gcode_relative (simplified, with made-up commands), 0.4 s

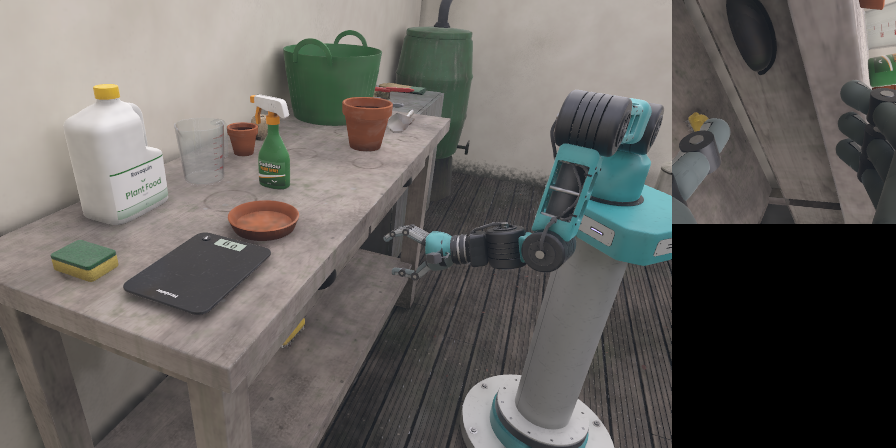R 611 5 841, 70 -65 -30, 5 -37 93, 62, tips 0 -39 122, 19 37 123, 0 37 123, -19 37 123. Camera 1063 767 1361, -34 -82 -46, -93 36 3

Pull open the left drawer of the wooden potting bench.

G91 G1 X62.8 Y-16.2 Z-55.9 A-15.2 B0.5 C0.7 S62.5
